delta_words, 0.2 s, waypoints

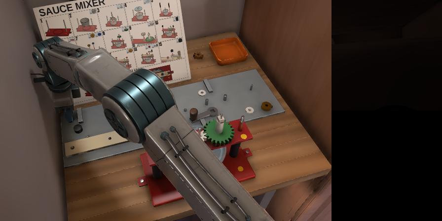R -311 685 559, -9 100 -2, -27 0 96, 20. Camera 1599, -3 77 64, 100 4 0

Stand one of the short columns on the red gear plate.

R right 1 up 6 near 1 tipaway 0 close 20
